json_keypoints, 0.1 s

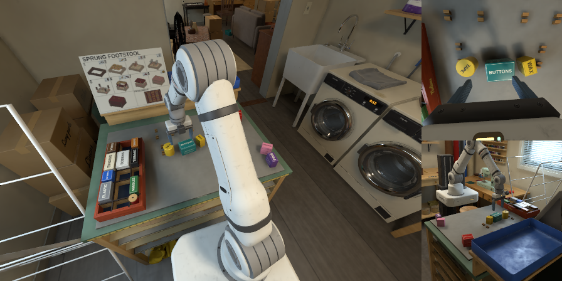R 585 96 115, 0 1 -100, 13 -99 -1, 91. Base. Camera 0 126 715, 65 -20 -73, -30 -95 0
{"arm": {"points": [584.6, 94.9, 234.6, 577.7, 151.0, 115.1, 592.5, 41.0, 114.1]}, "base": [0.0, 0.0, 0.000]}

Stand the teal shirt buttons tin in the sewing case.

{"arm": {"points": [592.4, 76.3, 225.9, 585.1, 131.7, 106.1, 601.2, 21.8, 105.8]}, "base": [0.2, 0.0, 0.000]}
